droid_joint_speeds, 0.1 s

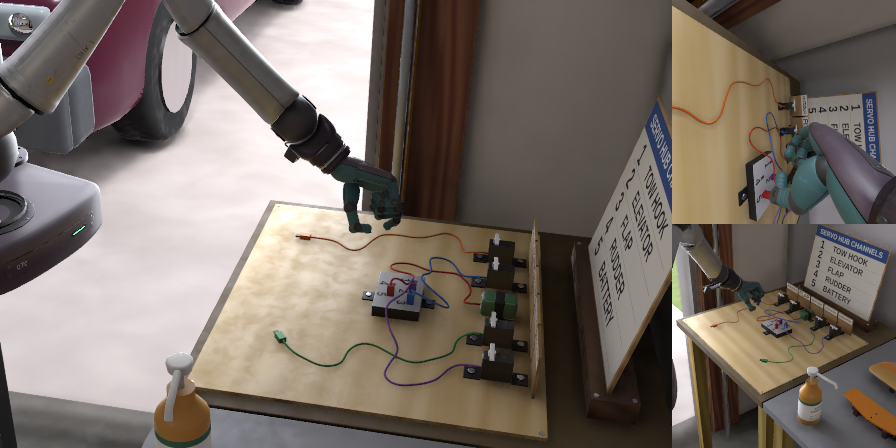R joints -50 45 0 93 87 -27 -112, 526 391 85, 45 -37 -81, 62 78 -1, 11, tips 18 29 107, 17 66 108, 6 44 74, -10 40 66, -21 39 60. Torso joints 755. Camera 1027 -842 833, -37 79 -48, 89 45 4

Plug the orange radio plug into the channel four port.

[0.12, -0.11, -0.33, 0.05, 0.91, 1.47, -0.98, 0.88, 0.000, 0.000, 0.000, 0.000, 0.000, 0.000, 0.000, 0.000, 0.000, 0.000, 0.000, 0.000, 0.000, 0.000, 0.000, -0.006]
